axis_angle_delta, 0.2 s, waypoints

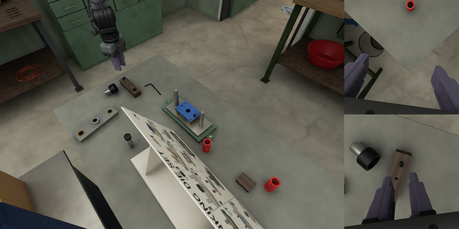R -10 -702 115, 0 0 -100, -95 31 0, 24. L 452 -9 308, 9 -13 -99, -97 20 -11, 94. Base. Camera 643 -398 627, -60 -9 -79, -8 100 -5

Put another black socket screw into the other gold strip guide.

right position: -0.2 -0.4 -1.4; rotation: -0.18 0.08 0.98 2.7
left position: 0.0 0.0 0.0
base: 0.0 -0.1 0.0
